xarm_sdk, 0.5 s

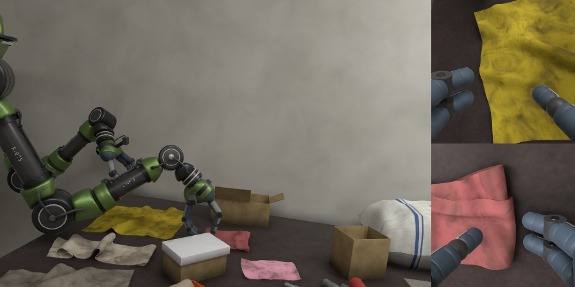R 632 -404 34, 16 -12 -98, -76 61 -20, 37, tips 0 -28 146, 12 26 147, -12 26 147. L 504 -94 121, 51 -35 -79, -72 -67 -17, 54, tips 0 36 146, 12 -35 147, -12 -35 147. Camera 80 -1264 444, 55 83 -14, 84 -54 8
right.set_servo_cartesian([631.5, -404.2, 34.3, -168.4, 0.5, -128.8])
right.set_gripper_position(249)
right.move_thumb(0.0, -27.9, 145.8)
right.move_index(11.5, 26.1, 146.7)
right.move_middle(-11.5, 26.2, 146.9)
left.set_servo_cartesian([504.2, -94.3, 120.6, -167.9, -36.4, -54.1])
left.set_gripper_position(367)
left.move_thumb(0.0, 36.5, 145.6)
left.move_index(11.5, -35.0, 146.7)
left.move_middle(-11.5, -35.2, 146.6)

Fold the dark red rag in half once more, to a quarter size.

right.set_servo_cartesian([633.8, -411.0, 93.8, -178.2, -4.5, -129.5])
right.set_gripper_position(288)
right.move_thumb(0.0, -30.4, 145.8)
right.move_index(11.5, 29.5, 146.7)
right.move_middle(-11.5, 29.6, 146.9)
left.set_servo_cartesian([504.2, -94.5, 120.6, -167.9, -36.3, -54.1])
left.set_gripper_position(369)
left.move_thumb(0.0, 36.3, 145.7)
left.move_index(11.5, -36.0, 146.7)
left.move_middle(-11.5, -35.9, 146.7)
